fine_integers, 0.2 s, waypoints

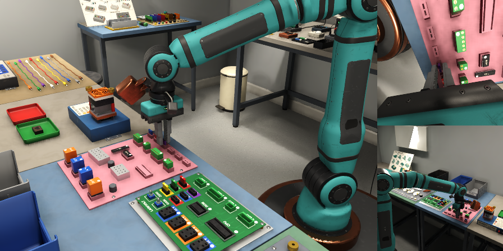R 605 -101 27, 0 0 -100, 97 26 0, 14. Camera 838 751 512, -30 -84 -45, -94 34 0
60545,-10141,2658,19065,24920,-32,1397

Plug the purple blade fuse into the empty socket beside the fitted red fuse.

60525,-10138,2650,19063,24917,-42,1397
